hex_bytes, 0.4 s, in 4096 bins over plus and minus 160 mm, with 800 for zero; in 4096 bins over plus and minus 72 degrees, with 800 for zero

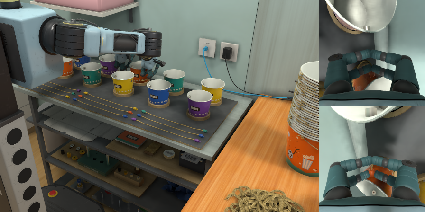R -30 636 1454, 15 86 48, -47 49 -73, 0, tips 19 -5 107, 19 6 107, -19 11 109, -19 -11 109. L -172 628 1535, 10 83 55, 51 -52 69, 0, tips 19 3 109, 19 -7 111, -19 -6 110, -19 5 109. Base. Camera 707, 0 50 87, 100 -1 0

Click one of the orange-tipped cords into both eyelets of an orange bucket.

83F7F87FC800800800FF28007678418008B186B80089C86280075586F85080F817800800800FFF8008AA84C80073A87C8007488718008BA870800800800
